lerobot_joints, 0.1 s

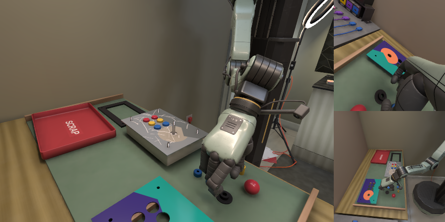R joints -61 34 75 -19 -77 32, 468 596 847, 0 0 -100, 88 47 0, 27, tips 22 24 129, 22 88 130, 8 53 87, -13 48 78. Torso joints 603. Base. Camera 687 861 1166, -26 -87 -41, -96 27 3
{"j1.pos": -60.9, "j2.pos": 34.1, "j3.pos": 74.6, "j4.pos": -19.2, "j5.pos": -76.9, "j6.pos": 31.7, "grip.pos": 24, "thumb_x.pos": 22.4, "thumb_y.pos": 24.4, "thumb_z.pos": 129.1, "index_x.pos": 22.0, "index_y.pos": 88.3, "index_z.pos": 130.3, "middle_x.pos": 8.1, "middle_y.pos": 53.4, "middle_z.pos": 86.5, "ring_x.pos": -13.5, "ring_y.pos": 48.4, "ring_z.pos": 77.9, "t1.pos": 603.3, "forward.pos": 0.0, "left.pos": 0.0, "turn_left.pos": 0.0}

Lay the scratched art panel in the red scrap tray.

{"j1.pos": -61.2, "j2.pos": 34.4, "j3.pos": 74.7, "j4.pos": -20.0, "j5.pos": -77.8, "j6.pos": 32.7, "grip.pos": 24, "thumb_x.pos": 22.5, "thumb_y.pos": 24.3, "thumb_z.pos": 129.1, "index_x.pos": 22.3, "index_y.pos": 87.7, "index_z.pos": 130.3, "middle_x.pos": 8.1, "middle_y.pos": 52.8, "middle_z.pos": 89.7, "ring_x.pos": -13.5, "ring_y.pos": 48.4, "ring_z.pos": 79.9, "t1.pos": 603.3, "forward.pos": -0.2, "left.pos": 0.0, "turn_left.pos": 0.0}
